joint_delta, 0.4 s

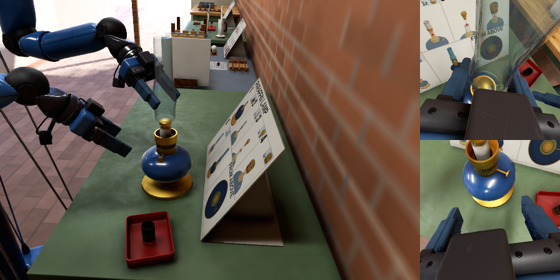R joints -32 -22 115 0 -48 -1, 395 -15 978, 60 38 -70, 54 -84 0, 94. L joints -15 -13 119 18 -53 -21, 497 49 1068, 69 -44 -57, -53 -85 0, 59. Torso joints 842. Base. Camera 655 -619 1350, -5 86 -50, 100 9 4

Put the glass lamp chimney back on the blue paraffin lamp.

L500495453514549478494 B500500500
